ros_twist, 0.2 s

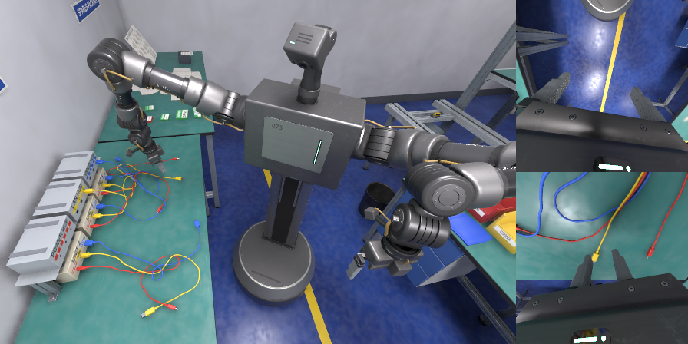R 134 -599 87, -15 13 -98, -64 -77 0, 36. L 401 292 312, 0 0 -100, -49 87 0, 110. Camera 735 77 883, -67 -22 -71, -35 93 5

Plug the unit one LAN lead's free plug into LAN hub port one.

right_twist: {linear: {x: -0.040, y: 0.098, z: -0.049}, angular: {x: 0.06, y: 0.04, z: -1.28}}
right_gripper: {position: 0.036}
left_twist: {linear: {x: 0.000, y: 0.000, z: 0.000}, angular: {x: 0.00, y: 0.00, z: 0.00}}
left_gripper: {position: 0.110}
